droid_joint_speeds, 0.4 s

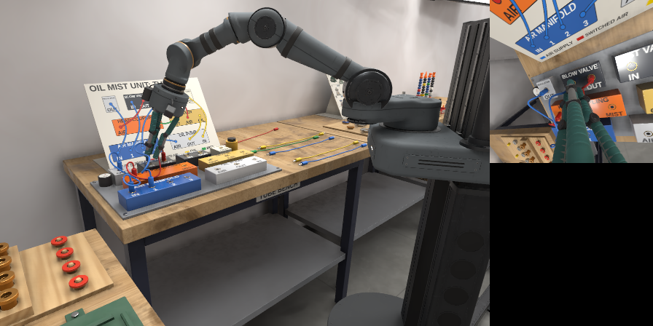R joints -34 30 53 61 -7 51 2, 774 158 898, 37 11 -92, -22 -95 -20, 15. Torso joints 714. Base. Camera 253 963 1184, 26 -91 -33, -96 -28 0

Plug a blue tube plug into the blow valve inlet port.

[0.00, 0.01, 0.01, 0.02, 0.04, -0.04, -0.03, 1.00, 0.000, 0.000, 0.000, 0.000]
